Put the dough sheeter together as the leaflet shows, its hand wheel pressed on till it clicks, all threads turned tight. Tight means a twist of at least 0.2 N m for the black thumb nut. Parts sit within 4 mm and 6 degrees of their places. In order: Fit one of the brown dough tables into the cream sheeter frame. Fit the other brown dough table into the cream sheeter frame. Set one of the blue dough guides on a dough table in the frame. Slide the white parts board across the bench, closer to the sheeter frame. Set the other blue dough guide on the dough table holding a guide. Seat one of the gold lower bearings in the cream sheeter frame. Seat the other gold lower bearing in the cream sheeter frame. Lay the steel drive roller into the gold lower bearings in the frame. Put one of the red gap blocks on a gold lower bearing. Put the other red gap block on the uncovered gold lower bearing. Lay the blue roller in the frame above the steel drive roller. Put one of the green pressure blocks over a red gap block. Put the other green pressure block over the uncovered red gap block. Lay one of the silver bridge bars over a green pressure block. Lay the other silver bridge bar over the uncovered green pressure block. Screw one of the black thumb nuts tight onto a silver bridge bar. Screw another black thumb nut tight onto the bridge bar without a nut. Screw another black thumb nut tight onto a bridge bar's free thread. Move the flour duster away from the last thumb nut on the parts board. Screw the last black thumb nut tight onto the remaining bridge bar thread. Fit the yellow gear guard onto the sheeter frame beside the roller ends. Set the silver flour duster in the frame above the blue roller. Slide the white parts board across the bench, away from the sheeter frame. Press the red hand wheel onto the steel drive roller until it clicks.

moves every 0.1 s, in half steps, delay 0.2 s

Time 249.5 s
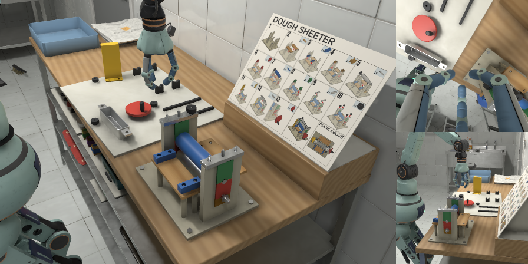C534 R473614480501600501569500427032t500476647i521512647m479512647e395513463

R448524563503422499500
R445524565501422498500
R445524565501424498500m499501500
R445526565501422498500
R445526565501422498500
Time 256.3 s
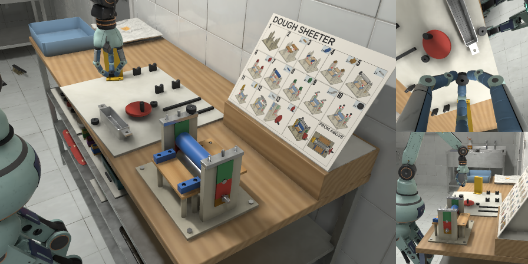C534 R436627519499600501407499537021t500482647i516509646m484509647e386512469

R570472390498512499500
R571472388496512499500
R570472390496510499500
R570472392497510501500
R570474392497510501500
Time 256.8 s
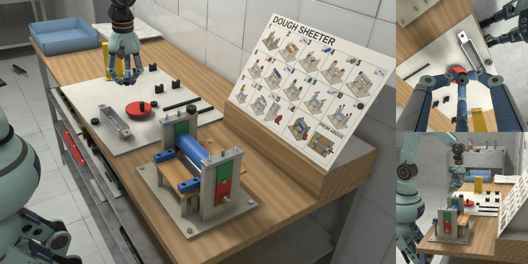C534 R455619489499600500411499546021t500482647i516509646m484509647e387511462

R570474390496510499500
R571472388496510499500
R570472390498510499500
R573472389498510499500
R570474390496510499500
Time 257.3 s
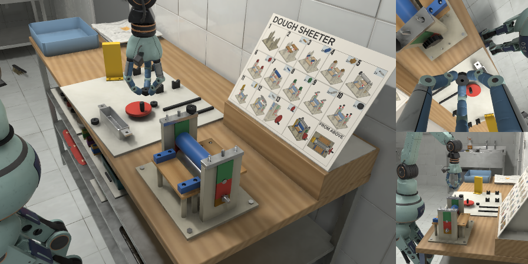C534 R475610456499600499417499555021t500482647i516509646m484509647e396513457

R570474390496510500500
R570476390498510499500
R571476388498510499500
R571478388498510499500
R568482391498508499500
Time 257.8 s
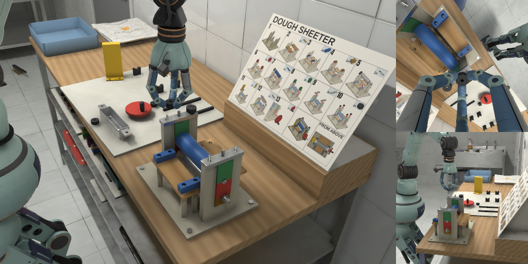C534 R492603429498600498422500562021t500482647i516509646m484509647e413521447

R562492400499504497500
R553502411501502498500
R538518435503498497500
R525532458503494497500
R512538479
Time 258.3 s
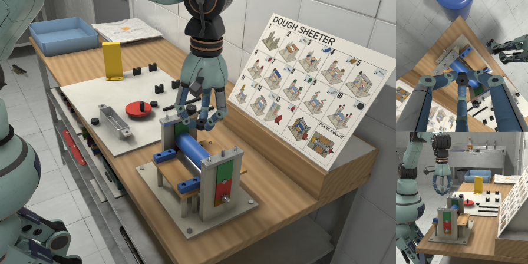C534 R508601402498600499425500566021t500482647i516509646m484509647e429537432

R505538493
R501524498501498498500
R500508500
hold
hold
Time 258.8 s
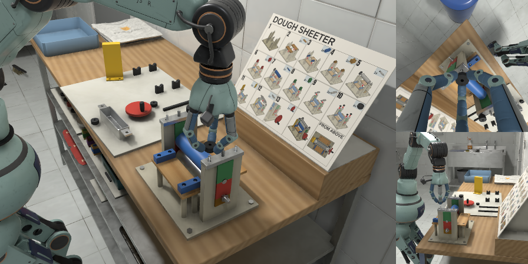C534 R511609398500600501422500563021t500482647i516509646m484509647e431540430

hold
R500502500
R500508500497500501500
R500510500
R502510501
R502510501
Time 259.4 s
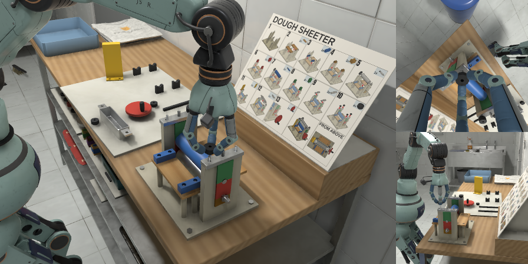C534 R511611398500600499423500563021t500482647i516509646m484509647e431540430

R500512500
R500510500
R500510500
R500510500
R500510500
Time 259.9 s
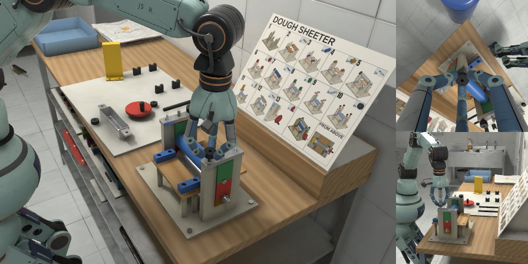C534 R511613398500600499422500563021t500482647i516510646m484509647e431540430

R500508500
hold
hold
R503502499500550500500t500513493i484492491m517490490
R503502499500598500500t500516492i480490489m520488488
R503502499500618500500i480490488m520487487
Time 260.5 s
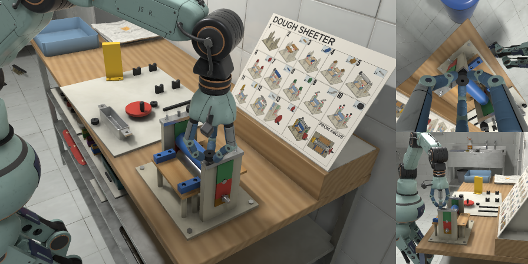C534 R511615398500600499425500566021t500483646i516510646m484510647e431540430

R502502501498620499500i479490488
R502502501498620499500
R502502501500618500500
R503502499500620500500
R504502500497620501500
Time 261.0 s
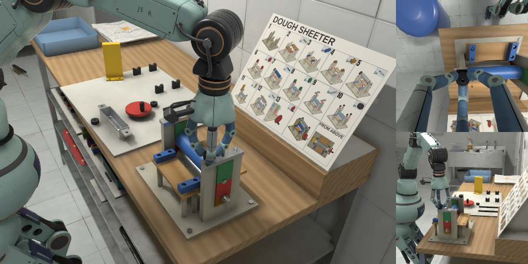C534 R511615398500600500524500597020t500484646i517509646m485510646e431540430

R504502500497620501500
R504502500498620499500i478492488m519486488
R504502500498618499500
R504502500500618500500
R503502497500618500500
